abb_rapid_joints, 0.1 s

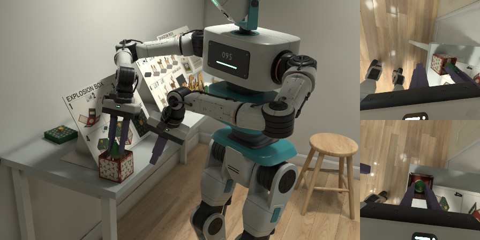R joints 77 45 -84 107 -110 76 36, 503 -162 107, 26 13 -96, 44 -90 0, 32. L joints 80 30 -87 103 81 -68 -68, 457 6 122, 10 -36 -93, 61 -71 35, 0. Torso joints 389. Base. Camera 1179 1036 802, -58 -72 -39, -79 62 3
T_ROB_R: MoveAbsJ [76.7,45.5,-84.1,107.2,-109.7,75.7,36.2], vmax, fine, tool0;
T_ROB_R: g_MoveTo 32.5;
T_ROB_L: MoveAbsJ [79.8,30.3,-87.1,103.4,81.4,-67.6,-68.3], vmax, fine, tool0;
T_ROB_L: g_MoveTo 0.0;
Set_torso [389.0];
Set_base [0.0,0.0,0.0];

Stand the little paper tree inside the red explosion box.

T_ROB_R: MoveAbsJ [73.0,45.4,-85.6,106.3,-113.9,71.8,36.6], vmax, fine, tool0;
T_ROB_R: g_MoveTo 27.1;
